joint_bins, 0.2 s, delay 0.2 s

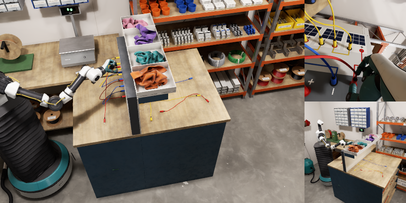R joints 37 45 79 53 -39 -76, 657 -566 318, 74 -54 -39, 65 71 26, 12, tips 19 28 107, 18 65 108, 6 44 66, -10 43 58, -22 42 53. Torso joints 408. Base. Camera -464 -1761 1691, 53 42 -73, 60 -80 -3

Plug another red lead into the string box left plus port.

127 127 128 124 131 130 25 128 128 128 128 128 128 128 128 129 128 128 128 128 128 128 128 128 128 128
